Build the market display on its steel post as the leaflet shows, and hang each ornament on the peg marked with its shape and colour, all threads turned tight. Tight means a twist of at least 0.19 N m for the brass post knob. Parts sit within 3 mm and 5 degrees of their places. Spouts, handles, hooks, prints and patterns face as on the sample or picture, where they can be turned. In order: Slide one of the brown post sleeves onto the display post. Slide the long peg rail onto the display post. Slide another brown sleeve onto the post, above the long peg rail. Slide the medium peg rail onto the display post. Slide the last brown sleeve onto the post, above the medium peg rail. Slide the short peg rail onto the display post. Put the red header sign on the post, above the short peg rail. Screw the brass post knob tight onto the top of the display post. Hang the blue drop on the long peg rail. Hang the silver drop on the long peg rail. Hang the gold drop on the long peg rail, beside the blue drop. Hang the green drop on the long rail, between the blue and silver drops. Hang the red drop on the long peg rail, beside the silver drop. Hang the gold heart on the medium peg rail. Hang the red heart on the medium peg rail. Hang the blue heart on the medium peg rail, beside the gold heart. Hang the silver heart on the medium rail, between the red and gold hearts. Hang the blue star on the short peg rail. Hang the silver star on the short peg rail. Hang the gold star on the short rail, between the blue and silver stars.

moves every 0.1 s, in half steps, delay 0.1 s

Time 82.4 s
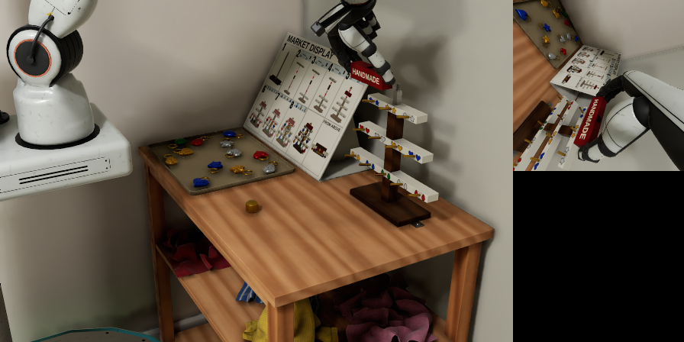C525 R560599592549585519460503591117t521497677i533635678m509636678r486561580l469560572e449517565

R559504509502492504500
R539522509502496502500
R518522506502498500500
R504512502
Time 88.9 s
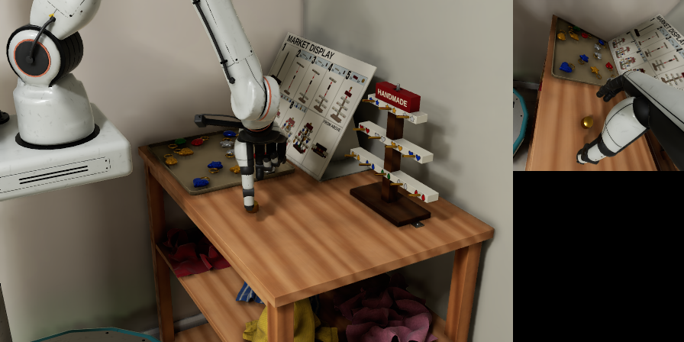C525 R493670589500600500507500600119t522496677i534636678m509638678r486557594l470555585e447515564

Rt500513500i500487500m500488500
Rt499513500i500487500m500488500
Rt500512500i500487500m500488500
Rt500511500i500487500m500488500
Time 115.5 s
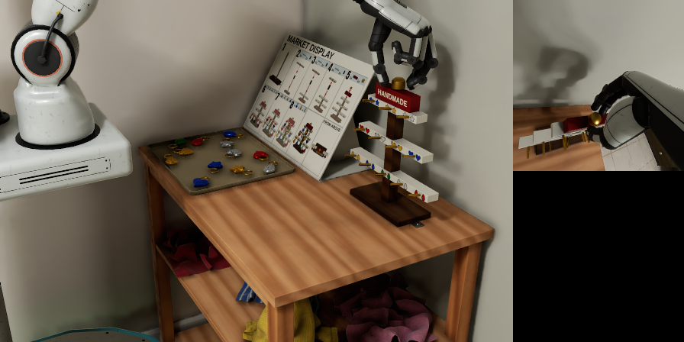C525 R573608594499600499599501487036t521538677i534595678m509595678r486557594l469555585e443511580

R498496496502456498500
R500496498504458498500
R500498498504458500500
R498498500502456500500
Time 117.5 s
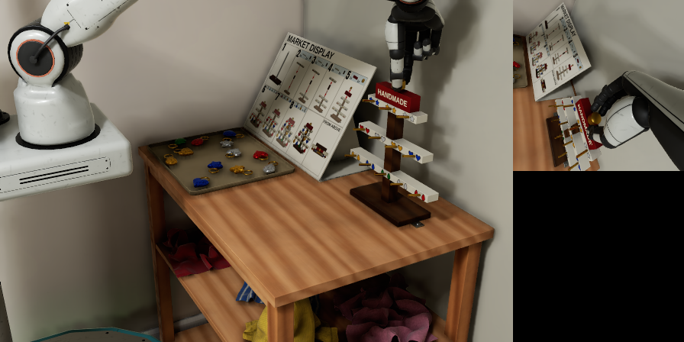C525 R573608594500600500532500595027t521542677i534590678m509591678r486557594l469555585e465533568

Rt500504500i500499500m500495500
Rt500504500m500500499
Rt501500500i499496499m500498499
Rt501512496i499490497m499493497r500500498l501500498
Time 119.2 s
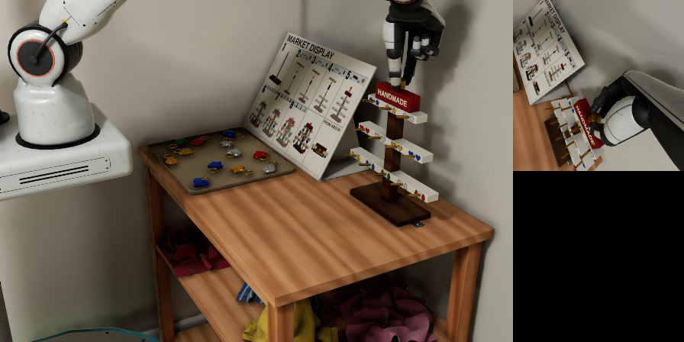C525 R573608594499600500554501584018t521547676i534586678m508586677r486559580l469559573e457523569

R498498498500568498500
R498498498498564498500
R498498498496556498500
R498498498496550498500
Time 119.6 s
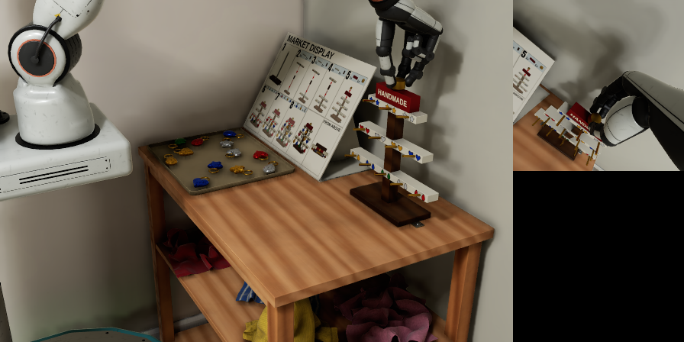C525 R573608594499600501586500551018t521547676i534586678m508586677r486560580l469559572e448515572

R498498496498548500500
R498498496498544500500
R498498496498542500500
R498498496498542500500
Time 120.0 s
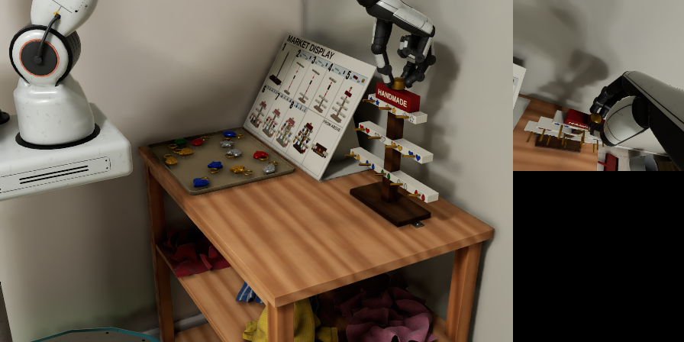C525 R573608594500600501599500513018t521547676i534586678m508586677r486560580l469559572e442511577

R498498496496544500500
R498498496496544502500
R498498496498544502500
R498498496498536500500
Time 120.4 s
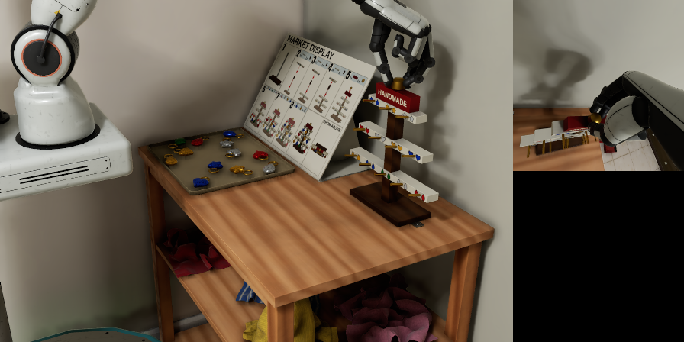C525 R573608595500600501599500484018t521547676i534586678m508586677r486560580l469559572e442511579

R499498494498518500500
hold
R499498494
hold
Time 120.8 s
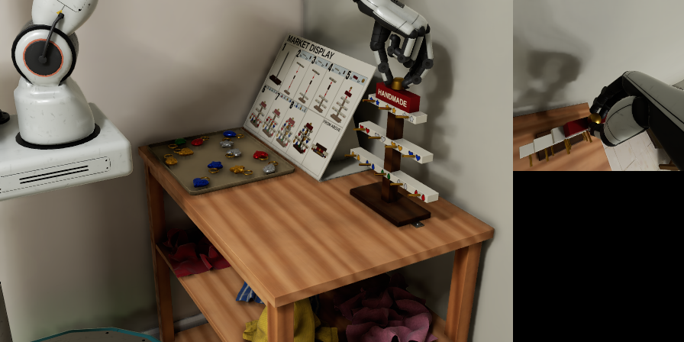C525 R573608595501600501595500469018t521546676i534585678m508586677r486560580l469559572e442512581

R499498494500512502500
R499498494500532502500
R499498494498546502500
R499498494498550500500
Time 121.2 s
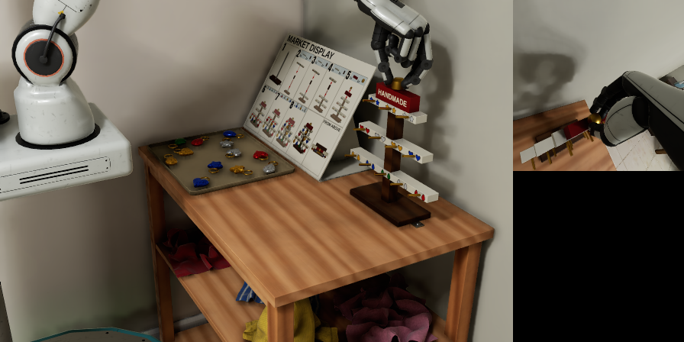C525 R573608595500600501587500451018t520546676i534585678m508586677r486560580l469559572e445513584

R497498494498542500500
R497498494498522502500
hold
R497498492500502502500
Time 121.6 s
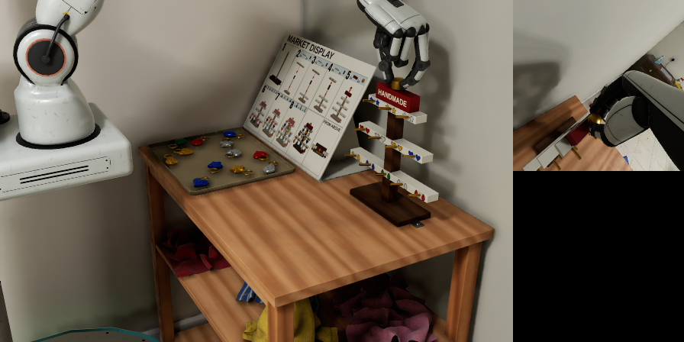C525 R573608595501600500577500436018t519546676i534584678m508586678r486560580l469559572e447516587

hold
hold
R497498494500518502500
R497498494500534502500
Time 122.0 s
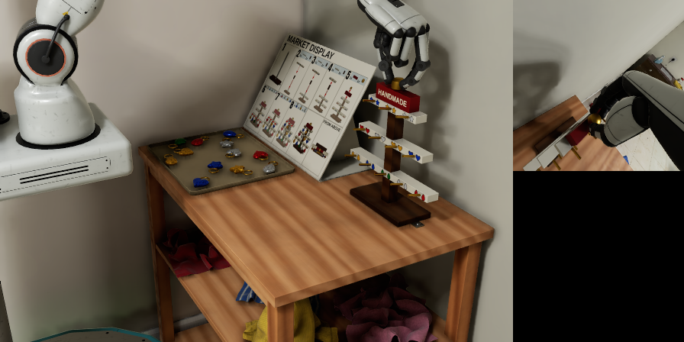C525 R573608595501600500574500432018t518546676i534584678m508586678r486560580l469559572e448517587

R497498494500548502500
R495498494500556502500t508533488m500485494r499501499
R495498494500550502500
R495498494500538502500
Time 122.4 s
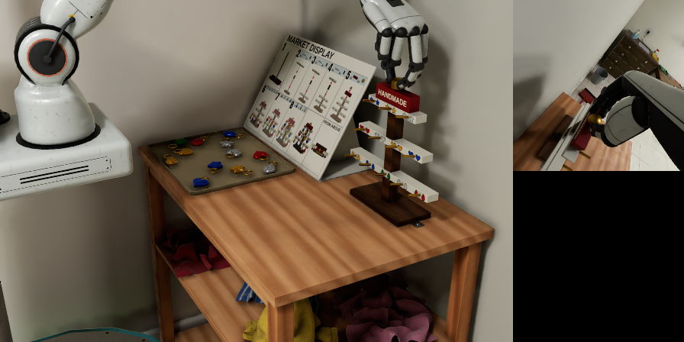C525 R574608595501600501546500411018t517546676i534583678m509587678r486561579l469559572e455524591

R495498494500522502500
hold
Rt511533488m499484493
hold
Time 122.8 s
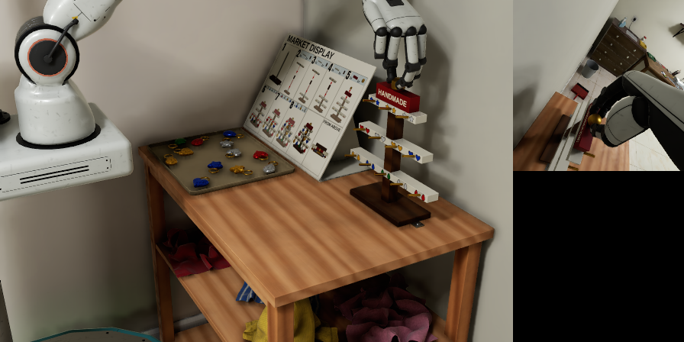C525 R574608595501600500538500408018t516546676i534583678m509587678r485561579l469559572e457527593

Rt509526492i497489496m499488495
Rt503509498i499496499m500496499
Rt500499500i500501500m500501500
Rt500499500
Rt500499500i500502500m500502500
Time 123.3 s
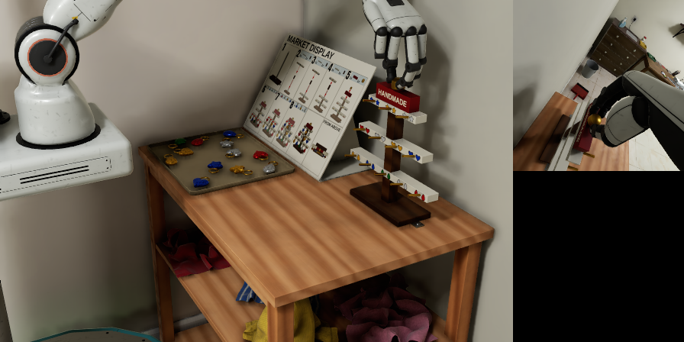C525 R574608594501600500538500407021t516543676i534583678m509588678r485561579l469559572e458527592

Rt500500499i500503500m500503500
R494500499500502502500t500497499i500508500m500506500r500499502l500499502
Rt502495500i499510500m500506500r501496504
Rt504495500r500497509l501497507
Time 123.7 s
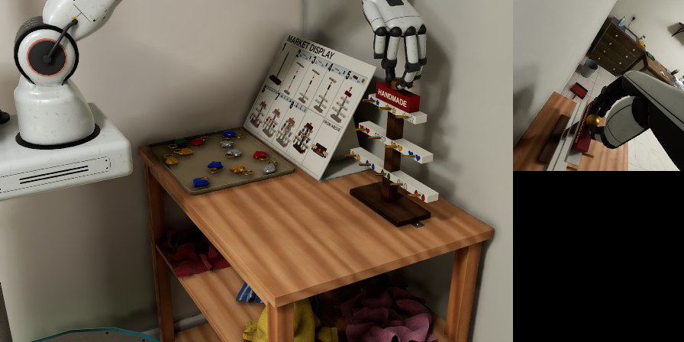C525 R573608594500600500537500407029t517540676i534589678m509592678r486560580l469559573e458528593

Rt504498501r500499506l501498505
Rt502501500i500501500r500500504l502497505
Rr500500503l501498504
R498500500500498500500t501501500
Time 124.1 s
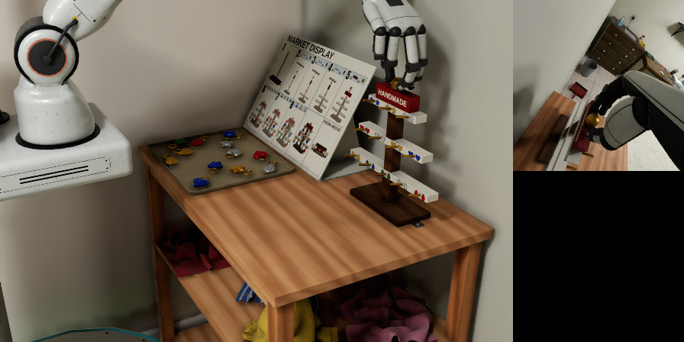C525 R573608594500600500537500407037t521537676i533595678m509595678r486558587l469556579e458528593

R498498500500482500500r500500503
R498498500500464500500r500500503l500500502
R498496498500446498500r500500503l500501502
R498496498502430498500r500500503
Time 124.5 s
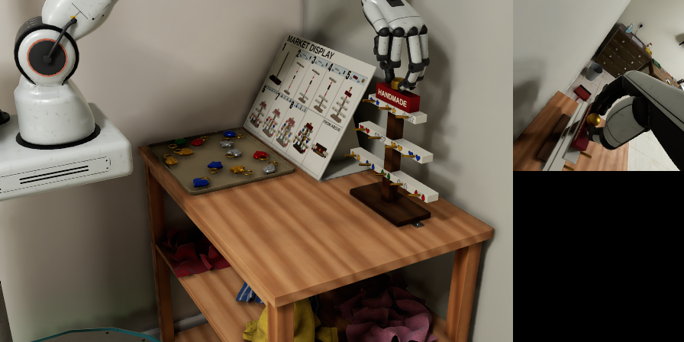C525 R573608594499600499554500416036t521538676i534595678m509595678r486557592l470554583e452521590

R496496498502422500500l501501501
R496496498502422498500
R498496498502430498500
R498496498502438498500
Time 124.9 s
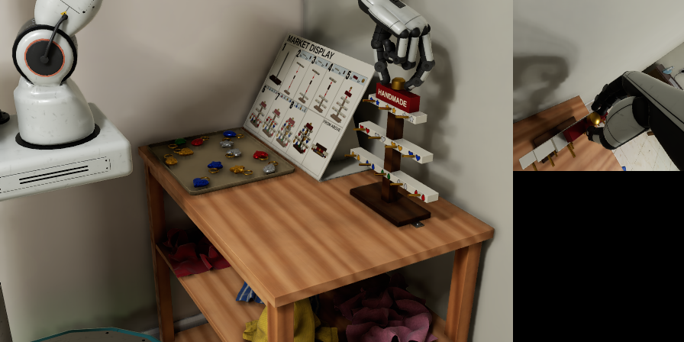C525 R573608594499600499591501459036t521538676i534595678m509595678r486557594l470555584e444513582

R498496498502446498500
R498496498502452498500
R498494496502458496500
R498496498502466498500
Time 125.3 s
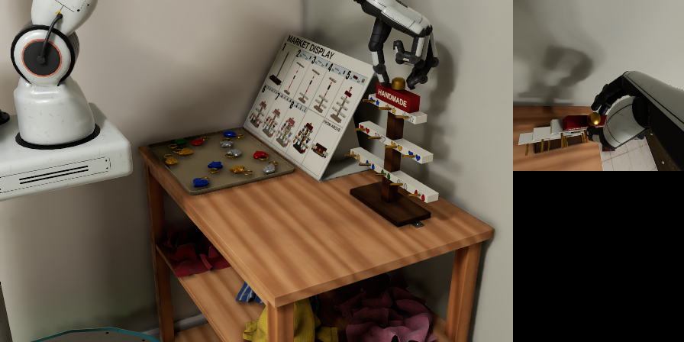C525 R573608594499600499600501498036t521538676i534595678m509595678r486557594l470555584e442511578

R498496498502478498500
R498498498502490498500
hold
R498498500502500500500
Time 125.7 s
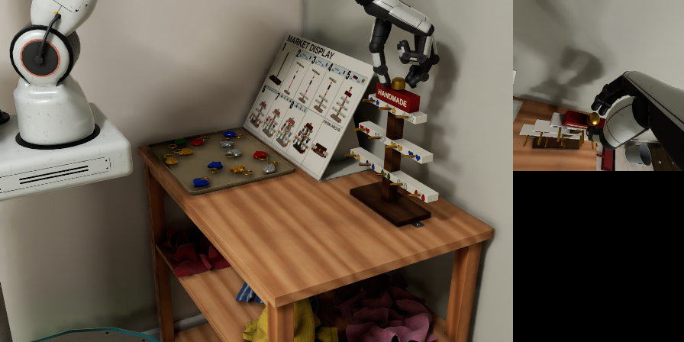C525 R573608594500600499599500512036t521538676i534595678m509595678r486557594l470555584e442511577

hold
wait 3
R496498500
hold
hold
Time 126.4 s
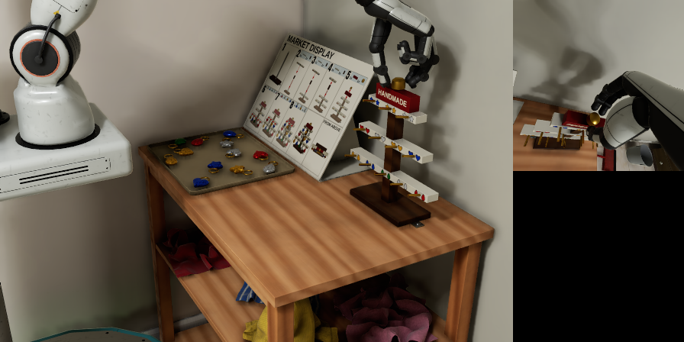C525 R573608594500600500599500512036t521538676i534595678m509595678r486557594l470555584e442511576

hold
Rt500504500i500495500m499494499
hold
Rt500504500i500495500m500494500
Rt500504500i500495500m500496500
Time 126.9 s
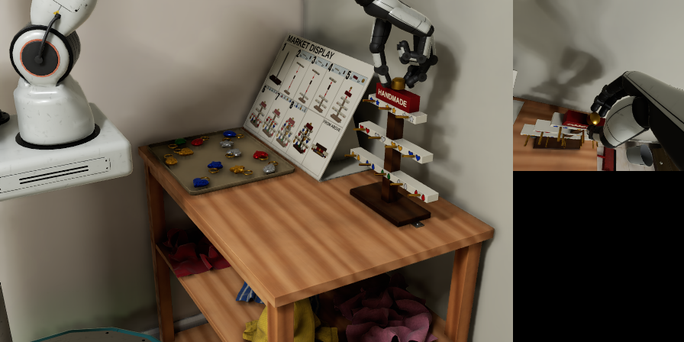C525 R573608594500600500599500512027t522541676i534590678m509589678r486557594l470555584e442511576

Ri500495500m500496500
Rt500504500i500500499m500495500
R496500500t500504500i500501500m500495500
Rt500504499i499496499m500498499
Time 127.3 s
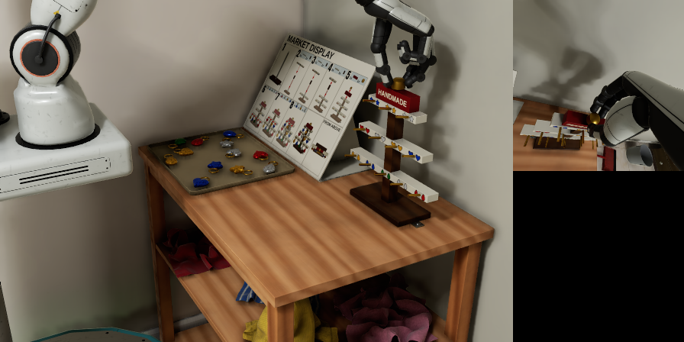C525 R573608594500600500599500512022t522544677i534590678m509586679r486557594l470555584e442511576

Rt501515496i498489498m500494497r500500497l500501498
Rt502526490i498484495m499487493r500500496l500500496
Rt503532487i497482494m499484492r500500496l501500496
Rr500500496l501501496
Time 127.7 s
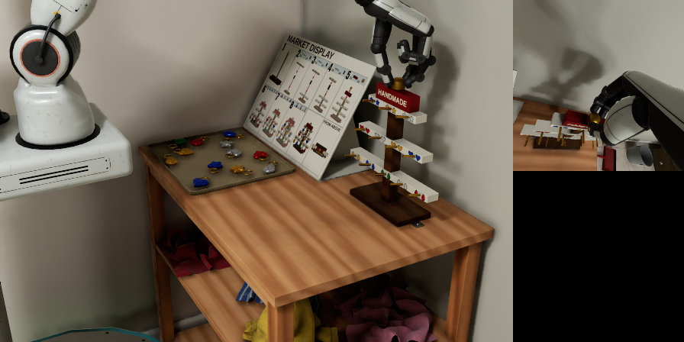C525 R573608594500600500599500512018t521547676i534588678m509585677r486557590l470556581e442511576

Rt503529489r500500496l501501496
Rt502522493i498486496m500489495r500500496
Rt502521493r500501496l500501497
Rt503523492m499488495r500501496l500501497
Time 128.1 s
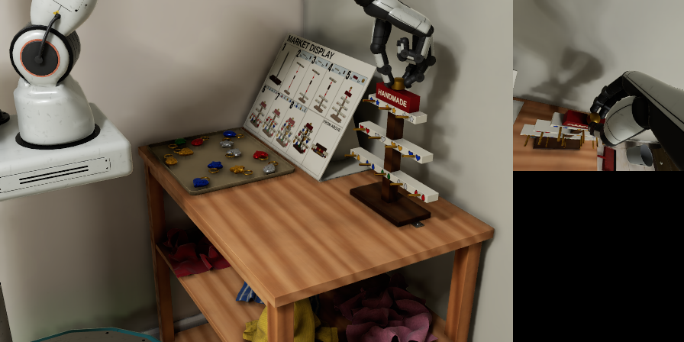C525 R573608594500600500599500511018t521547676i534588678m509585677r486557585l470557577e442511576

Rt503527491i497484495m499486495r499501496l500501497
Rt503530489i497482494m499485493r499501496l500501497
R498498500500504500500t503527491i497484495m500487495
R498498500500516500500t503530489i497482494m500486493r500502498l500501498
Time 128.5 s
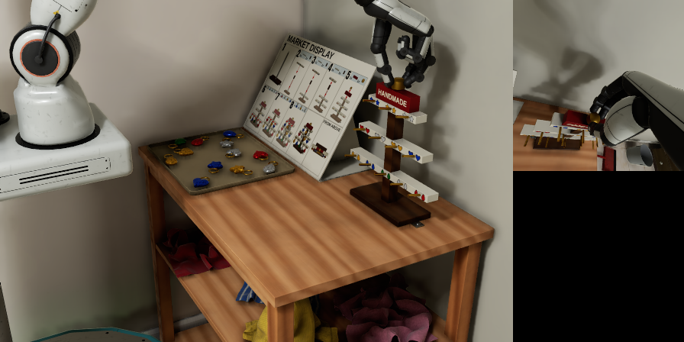C525 R573608594500600500599500510018t521547676i534587678m509584677r486558581l469558573e442511577

R496500500500528502500i497483494l500501499
R496500500500536502500t504524492i497486496m499489495r500502499
R496500500500544502500t506528490i497485494m499486493r499502499
R496500500498552502500t508531488i496483494m498483492
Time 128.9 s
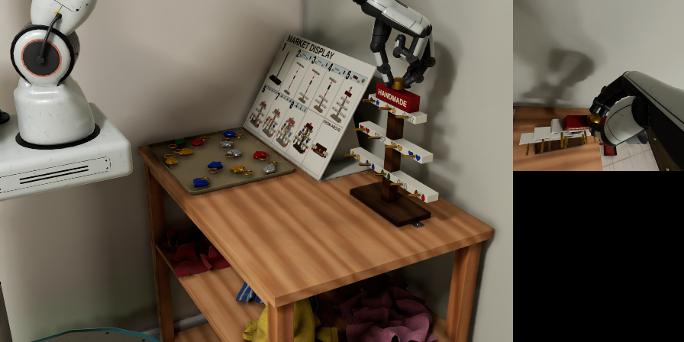C525 R573608594500600501599500489018t517547676i535586678m509586678r486560580l469559572e442511578

R496500498498558502500t510531489
R496498496498556500500t513531489
R496498496498550500500t514531489
R496498496498532502500t516531488
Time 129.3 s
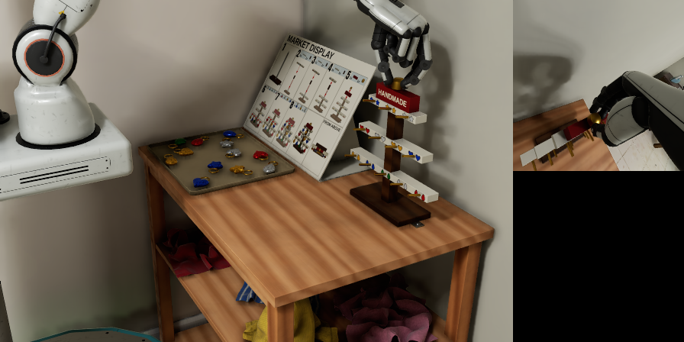C525 R573608595501600501585500447016t514548675i535585678m508585677r485561579l469559572e445513584

R496498496498514502500
hold
R497498494t518532488i496484494
Rt516527491i496486495m500485494
Rt507511497i498494498m500494497
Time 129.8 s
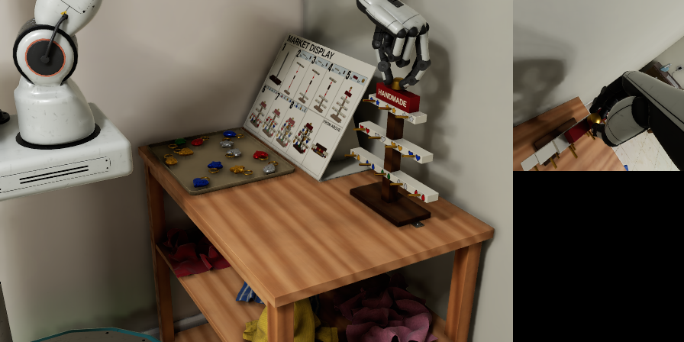C525 R573608594501600500582499443016t514548675i535585678m508586678r485561579l469559572e445514585

Rt499500500i500501500m500501500
Rt500499500
Rt500499500i500502500m500502500
Rt501498500i500502500m500502500
Rt501496500i500505500m500505500r500500501l500500501
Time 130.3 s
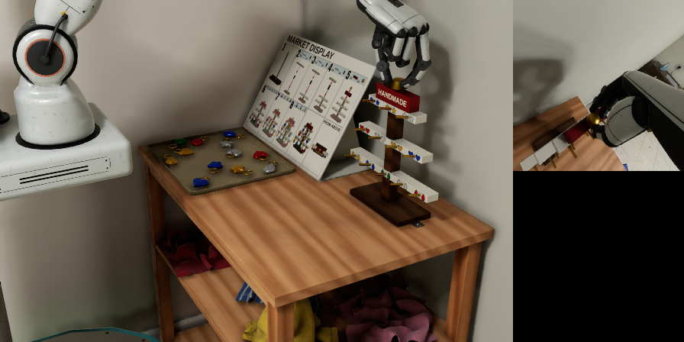C525 R573608594500600500582500442021t513545675i535587678m508588678r485561579l469559572e446514585

Rt504491500i500510500m500508500r500499502l500499502
Rt506493501i498510500r500497509l501497508
Ri498505500m501505500r500498506l502495507
Rt504499501r501496506l501498507
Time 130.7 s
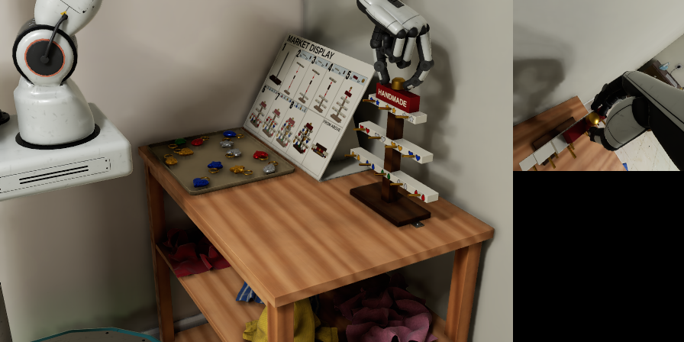C525 R573608594500600500582500442037t518537676i534597678m508595678r486558585l469557577e446515585

Rr501498505l500501504
Ri500499500l500501504
R498490500t501500500r500500503
R498482500r499501502
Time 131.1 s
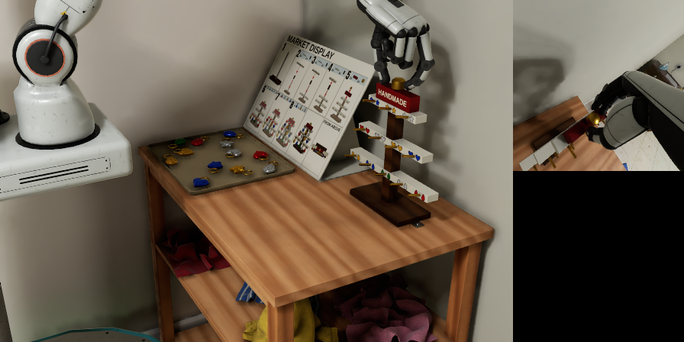C525 R573608594500600500582500442038t521537677i533596678m509596678r487556591l469556583e446514585

R498476500r499501502l501499501
R498474500
R498474500
R498476500
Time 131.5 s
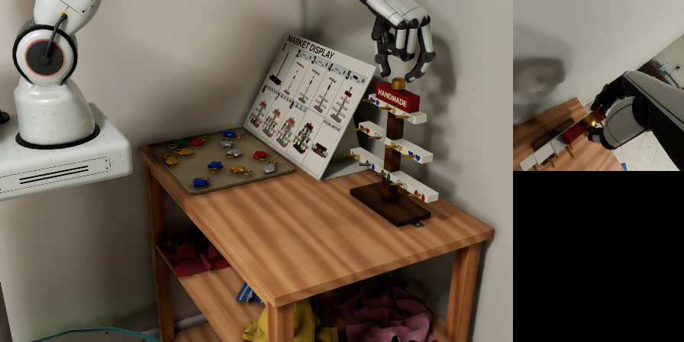C525 R573603594500600500582500442038t521537677i533596678m509596678r486557593l470555584e445514585

R498484500
hold
hold
hold
Rt500496501i500505502m500497499
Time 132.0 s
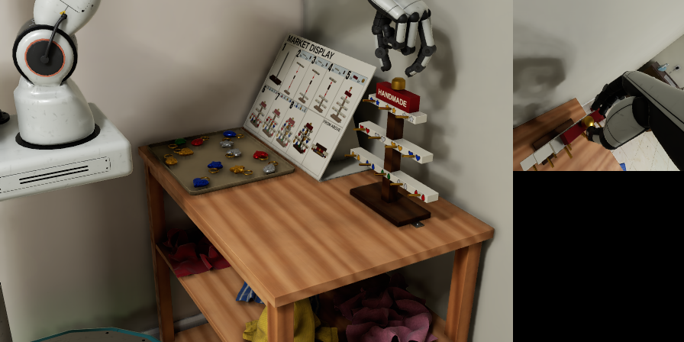C525 R573601594500600500582500442038t521537677i533596678m509596678r486557593l470555584e444513585

Rt500482503i498521504m498481485
Rt500464502i496539502m498466459
Rt500458499i491542497m500470440
Rt501466496i491531494m501488449
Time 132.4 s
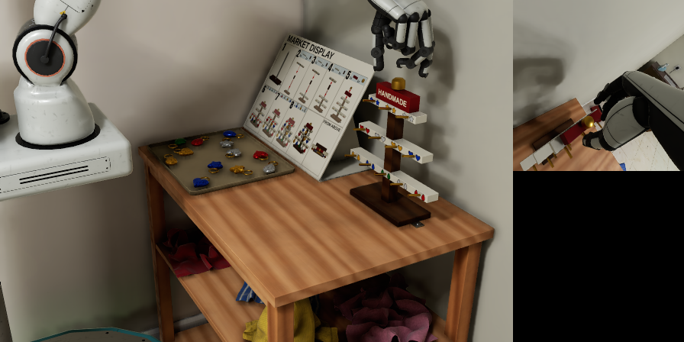C525 R573601594500600500582500442072t521505679i529633681m507563637r486557593l470555584e444513585

Rt500480496i492515496m501498474
Ri496506498m501498491
Rt500496499m501499494
hold
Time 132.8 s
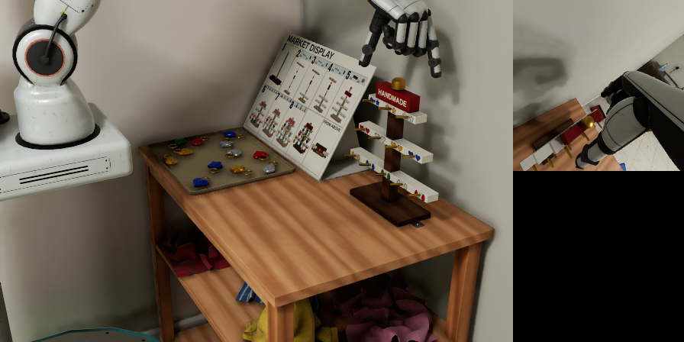C525 R573601594500600500582500442099t521485675i521649676m509560609r486557593l470555584e444513585

hold
R492500505502494498500t500506502i500498501
R483502517504486496500t500512502i500493502
R469500533507478493500t500511501i500489502
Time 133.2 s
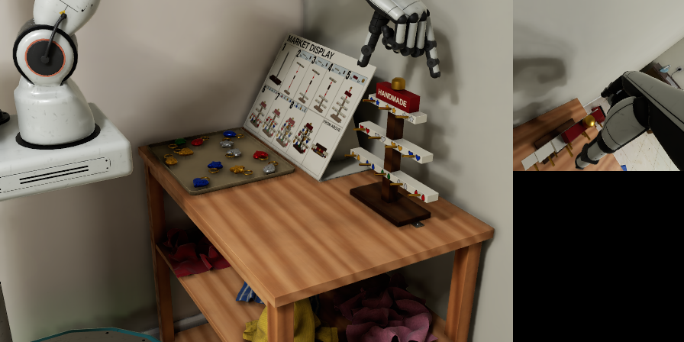C525 R572601595501600501583500445097t521487676i521648676m509562606r486557593l470555584e443513585

R459500553511470491500t500511500i500488501
R446502570511464489500t500509499i500493499
R437506581511462487500t500511500i500496498
R428512588511462489500t500512500i500495499
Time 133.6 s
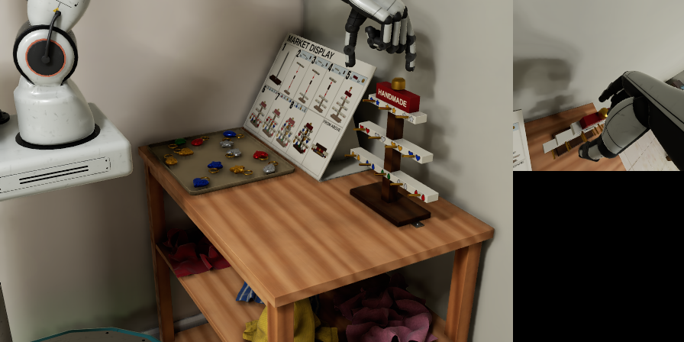C525 R561602611508599509595495470072t522503677i522631678m509562606r486557593l470555584e429504583

R428518590509464493500t500513500i500490500
R428526590508466497500t500511500i500489500
R426532590506468497500t500509499i500490500
R424538588506470499500t500509494i500490497
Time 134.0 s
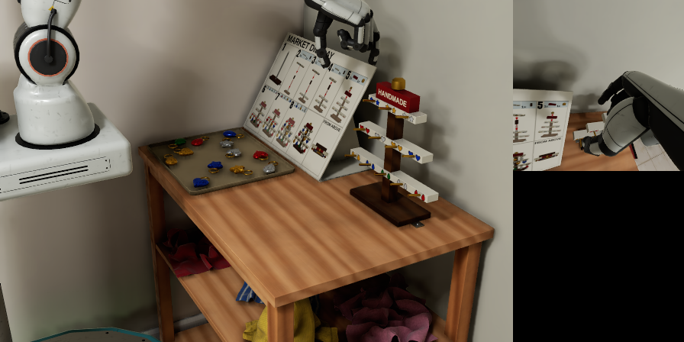C525 R546608631510598516599491495052t522517677i522620678m509562606r486557593l470555584e421501583

R422542588506470501500t500509487i500489491
R425548584504472502500t500508485i500488484
R423552584504472502500t500503491i502488481
R423556584504472502500t501505489i502490487
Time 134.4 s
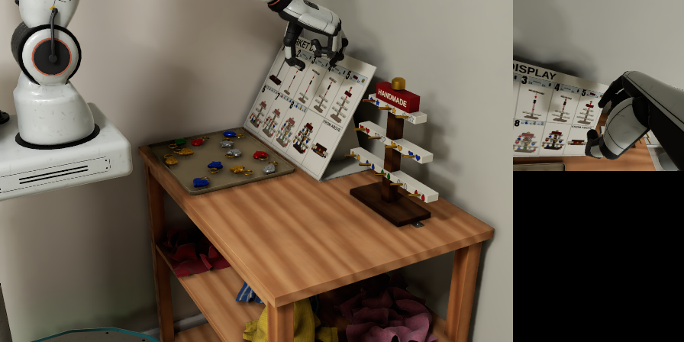C525 R532616647506598519599491513034t522528663i522605666m509562606r486557593l470555584e419501585

R425558582502474504500t502508493i501497494
R425564582501474506500t501506494i500497499
R423566582501474506500i500498500
R423568578501474506500
